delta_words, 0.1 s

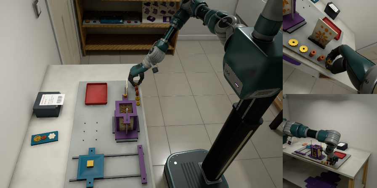R 23 871 942, 1 100 -1, -100 1 -10, 9, tips 16 35 124, 24 59 126, 6 59 124, -10 43 56, -22 42 51. Base. Camera 916, 4 71 70, 100 -6 0

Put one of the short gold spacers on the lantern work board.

R right 0 close 9t501510497i499495498m500497499r500500500l500500500
